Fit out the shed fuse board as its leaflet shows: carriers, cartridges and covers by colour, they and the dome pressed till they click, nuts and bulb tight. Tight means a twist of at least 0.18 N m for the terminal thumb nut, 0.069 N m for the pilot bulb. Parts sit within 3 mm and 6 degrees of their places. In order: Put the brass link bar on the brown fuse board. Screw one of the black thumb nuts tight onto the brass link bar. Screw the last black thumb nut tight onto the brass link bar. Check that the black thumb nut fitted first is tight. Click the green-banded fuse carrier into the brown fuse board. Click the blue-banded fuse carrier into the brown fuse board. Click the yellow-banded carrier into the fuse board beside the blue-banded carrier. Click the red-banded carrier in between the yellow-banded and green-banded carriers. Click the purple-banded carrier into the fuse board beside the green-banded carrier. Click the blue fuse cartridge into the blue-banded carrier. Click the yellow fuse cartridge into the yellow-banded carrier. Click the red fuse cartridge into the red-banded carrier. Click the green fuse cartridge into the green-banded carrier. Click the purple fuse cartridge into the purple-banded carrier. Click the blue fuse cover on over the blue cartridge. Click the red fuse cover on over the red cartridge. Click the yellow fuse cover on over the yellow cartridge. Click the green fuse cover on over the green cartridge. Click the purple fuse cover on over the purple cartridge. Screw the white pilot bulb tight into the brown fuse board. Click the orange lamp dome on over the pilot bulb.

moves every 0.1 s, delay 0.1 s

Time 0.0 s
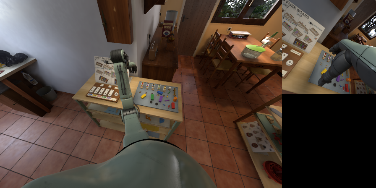C549 R471625400500600500531500595115t519487648i527625649m505626650r484626645e481634318

hold
B500500503
B500500512
B500500524
R498500500 B500500535
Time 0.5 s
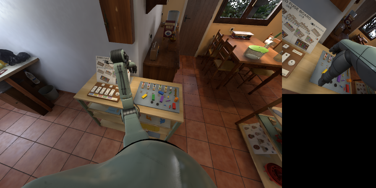C549 R471625400500600500531500595115t519487648i527625649m505626650r484626645e481634318

B500500545
B500500552
R499500499 B500500557
B500500560
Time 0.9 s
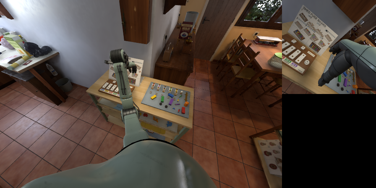C549 R471625400500600500531500595115t519487648i527625649m505626650r484626645e480634318

B500500561
B500500558
B500500554
B500500548
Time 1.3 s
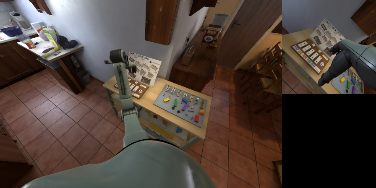C549 R471625400500600500531500595115t519487648i527625649m505626650r484626645e480634318

B500500539
B500500528
R502500500 B500500517
B502500507
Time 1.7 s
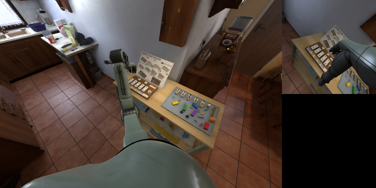C549 R471625400500600500531500595115t519487648i527625649m505626650r484626645e481634318

R502499500 B509500507
B522500514
B534501524
R500503505 B544501532
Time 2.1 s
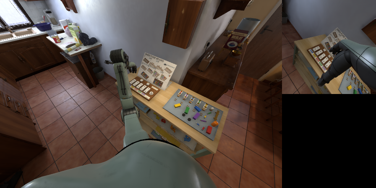C549 R472624400500600501531499595115t519487648i527625649m505626650r484626645e481634318

R499503504 B550502535
B551502536
B548501533
B541501528
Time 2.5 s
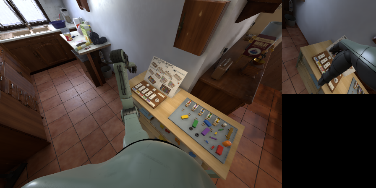C549 R471625400500600500531500595115t519487648i527625649m505626650r484626645e480634317

B531501523
B519500514
R500498497
hold
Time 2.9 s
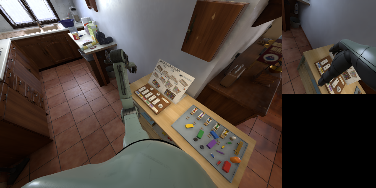C550 R471625400500600500531500595115t519487648i527625649m505626650r484626645e480634317

hold
hold
hold
hold
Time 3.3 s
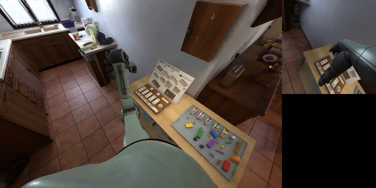C549 R471625400500600500531500595115t519487648i527625649m505626650r484626645e480634317

hold
hold
hold
hold
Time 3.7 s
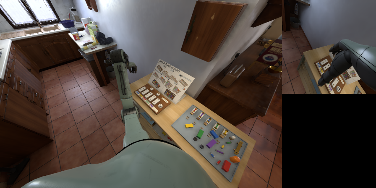C549 R471625400500600500531500595115t519487648i527625649m505626650r484626645e480634318

R515504497t500502501i500497501m500497500r500497500
R531507493t500506501i500494501m500494500r500494500
R543510490t500509501i500491501m500491500r500491500
R548511490t500510501i500490500m500489500r500490500
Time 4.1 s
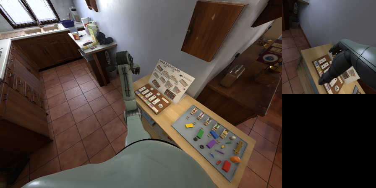C549 R483628397500600500531500595107t520493649i527618650m505620650r484620645e487638316

R550512490t500511500i500490499m500489500r500489500
R549512490t500511500i500490500m500489500r500489500
R548512488t500510500i500490500m500489500r500489500
R548511486t500510500i500490500m500489500r500489500
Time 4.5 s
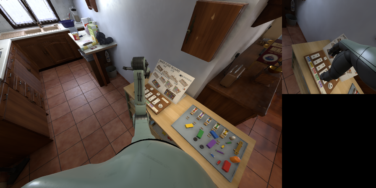C549 R504633393500600500531500595081t520506649i527606650m505606650r484607645e500644311

R547512483t500510500i500489500m500489500r500489500
R545512480t500509500i500489500m500489500r500489500
R544512477t500509500i500489500m500489500r500489500
R542511475t500509500i500489500m500489500r500489500
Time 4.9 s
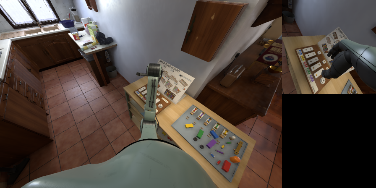C549 R525638384500600500531500595056t520517649i527592650m505592650r484593645e512650303

R541511472t500509500i500489500m500489500r500489500
R540512471t500510500i500495500m500495500r500495500
R540512470t500509500i500495500m500495500r500495500
R539511471t500508498i500494499m500497499r500498500
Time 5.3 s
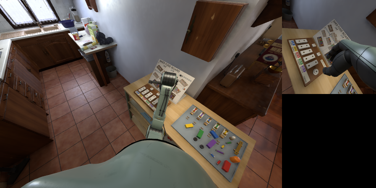C549 R543643371500600500531500595035t520528649i527583650m505583650r484583645e520655293

R536510473t500500499i500498500m500499500r500499500
R530509478t500501500i500499500m500499500r500499500
R518506487t501512497i500494498m500497499
Rt500499501i500501500m500499500
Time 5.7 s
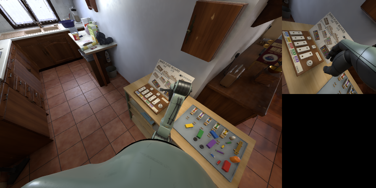C549 R555647362500600500531500595030t520531648i527580650m505581650r484582645e525658287

Rt500501500i500501500
Rt499494502i500505501
hold
Rt500494502i500508502m500503501r500499499
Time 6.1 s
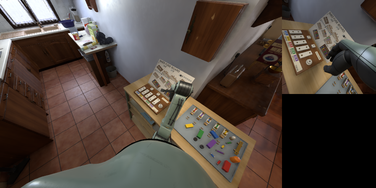C549 R555647362500600500531500595029t519532649i527580650m505580650r484581645e526658286

Rt500481502i501518503m500515502r500486491
Rt500468501i503533502m501530502r501472472
Rt500463498i503534499m503539500r503469449
Rt500471496m503531498r501482446
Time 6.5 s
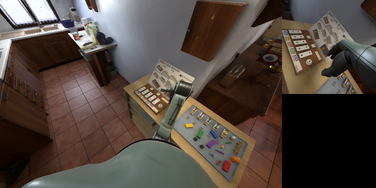C549 R555647362500600500531500595075t519509651i529606653m506601652r486559627e526658286

Rt500484497i501513497r500494466
Rr501501486
Rr501501495
Rm500501500r501501497
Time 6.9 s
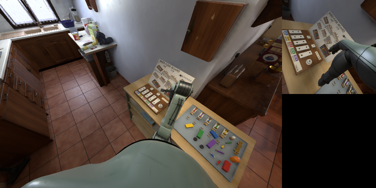C549 R555647362500600500531500595115t519487647i530624650m508625650r486548581e526658286

R504501497500502500500t500507501i500498500m500497500
R516505490500507500500t500510501i500495500m500494500
R527508483500512500500t500512501i500492500m500491500
R532510479500515500500t500511500i501493499m500490500
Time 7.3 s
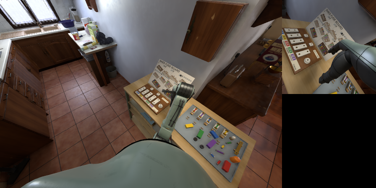C549 R560649359500600500538500592105t519495649i530616652m508621650r487548580e526659285

R534511478500517500500t500510500i501496498m500489500
R535511478500518500500t500511500i501495499m500489500
R535512478500519499500t500511500i500494499m500489500
R536512477499519499500t500512500i500491500m500489500
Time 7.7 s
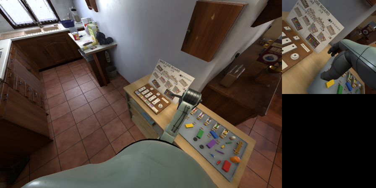C549 R577654348499600501564500577079t519509649i531608650m508606650r487548580e528661277

R535511477499518499500t500511500i500490500m500488500
R535511478500518499500t500509500i500489500m500488500
R535512478500518499500t500508500i500488500m500489500
R536511478499519499500t500508500i500489500m500489500
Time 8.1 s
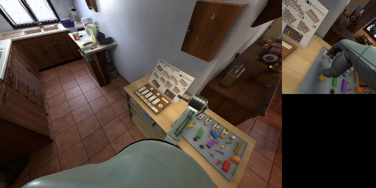C549 R593659338499600500583500556053t519521649i531595650m508591650r487548580e530662273

R535511478499519499500t500508500i500489500m500489500
R535511478500518499500t500508500i500489500m500495500
R535511478500518499500t500502500i500495500m500496500
R535511478500518499500t500503500i500496500
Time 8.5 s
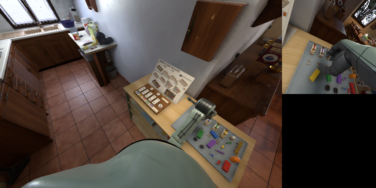C549 R608664328499600500595500531033t519530649i531582650m508582650r487548580e533662270

R536511478500518499500t500504499i500498499m500496499r500500499
R536511478499518499500t500499500i500499500m500499500r499500500
R535511478499519499500t500501500m500501500r499500500
R535511478500519499500i500500501m500501500r500500501
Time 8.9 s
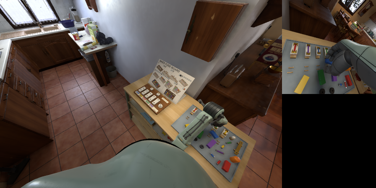C549 R624669318499600500600501503031t519531649i531581650m508580650r486548580e538660270

R535511478500518499500i500499500r501500500
R535511478500518499500
R535511478500518499500
R536511478499518499500
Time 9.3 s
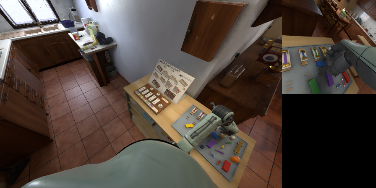C549 R640674309500600501597501476030t519532649i531580650m508581649r487548580e545657270

R536511478499518500500
R536511479500518499500
R536510478500519499500
R535510478500519499500
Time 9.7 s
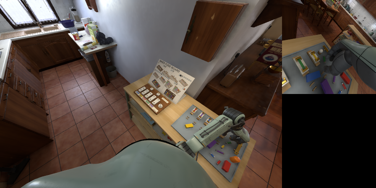C549 R656680298499600500586501450030t519532649i531580650m508581649r487548580e556650271

R535511479500518499500
R533511480499517499500
R531512482499516499500
R525514485500513499500
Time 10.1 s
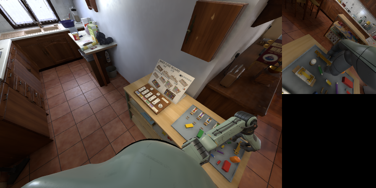C549 R669684290499600500572500431030t519532649i531580650m508581649r487548580e566642272

R517515490500509499500
R509510495500505499500
hold
hold
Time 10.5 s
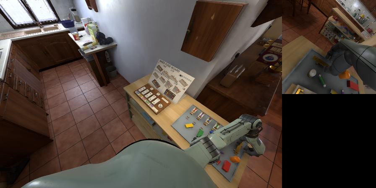C549 R675689286499600500563500423030t519532649i531580650m508581649r487548580e574634273

hold
hold
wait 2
R500501500
R499503500
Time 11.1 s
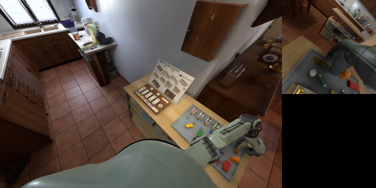C549 R675689286500600500564500423030t519532649i531580650m508581649r487548580e573634273

R499505500
R500505500
R500505501500501500500
R499505501
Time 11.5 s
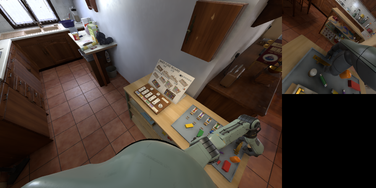C549 R675691286500600500564500423030t519532649i531580650m508581649r487548580e573635273

R499505500
R499505500
R500504500
R500504500
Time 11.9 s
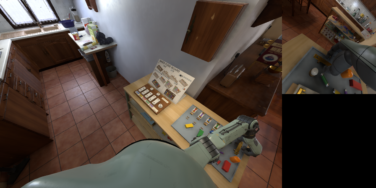C549 R675694287500600500563500422030t519532649i531580650m508581649r487548580e573634273

R500504500
R500504500
R500504500
R500503500
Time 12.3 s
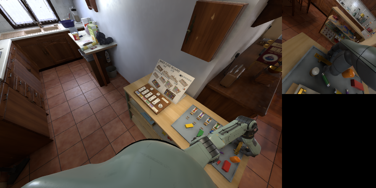C549 R675696287500600500563500422030t519532649i531580650m508581649r487548580e574634273

R499504500
R499505500
R500500500
Rt500499500
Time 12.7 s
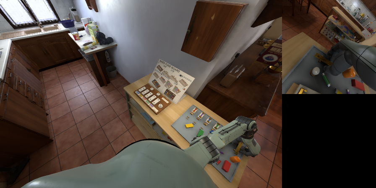C549 R675696287500600500563500422029t519532649i531580650m508581649r487548580e574634273

hold
hold
hold
hold
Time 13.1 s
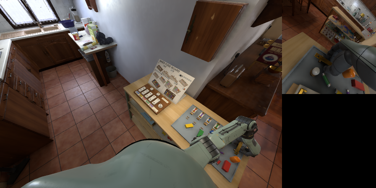C549 R675696287500600500563500422030t519532648i531580650m508581649r487548580e574634273

Rt500501500i500498500m500499500
R499500499t500504500i500495500m500496500
hold
Rt500504500i500495500m500496500
Rt500504500i500495500m500496500
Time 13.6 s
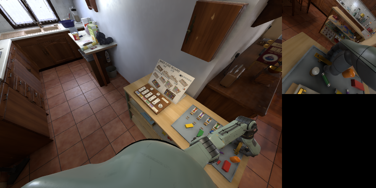C549 R675696287500600500563500422024t519534649i531576650m508578649r487548580e573634273

Rt500504500i500495500m500496500
Rt500504500i500495500m500496500
Rt500504500m500496500
Rt500499500i499500500m500495500
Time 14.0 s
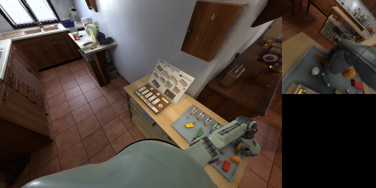C549 R675696286500600500563500422016t519537649i531572650m508573650r487548580e573634273

Rt500504499i499497499m500499500
Rt501509497i499495498m500498498r500500497
Rt501516495i499492497m500496497r500500496
hold
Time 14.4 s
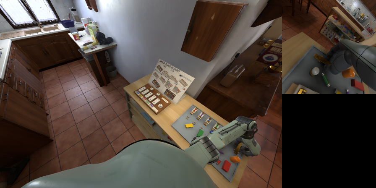C549 R675696286500600500563500422014t519538649i531571650m508572649r487548578e573634273

Rm499494498r500500496
hold
Rr500500497
Rr500501497
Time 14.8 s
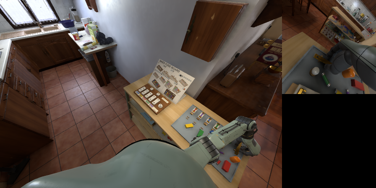C549 R675696286500600500563500422013t519539648i531570650m508572649r487548574e573634273

hold
Rt502513497r500501497
hold
Rr499501497
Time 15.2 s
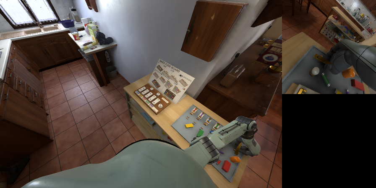C549 R675696286500600500563500422013t519539648i531570650m508572650r487549571e573634273

hold
hold
R499496500r500501499
R499491500
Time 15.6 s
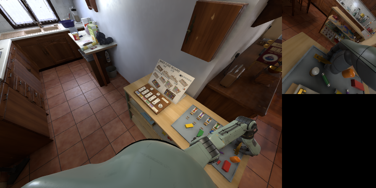C549 R675696286500600500563500422013t519539649i531570650m508572650r486550568e573635273

R500484500
R499479502
R489476509500496500500
R477476517500492500500
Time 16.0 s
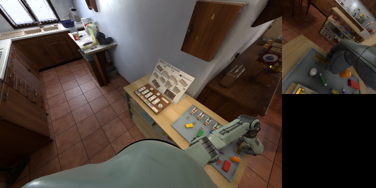C549 R674688287500600500564500423013t519539649i531570650m508572650r486551567e571637273

R466484526500489500500
R459493532499488500500
R456499534499488501500
R456500534500487501500
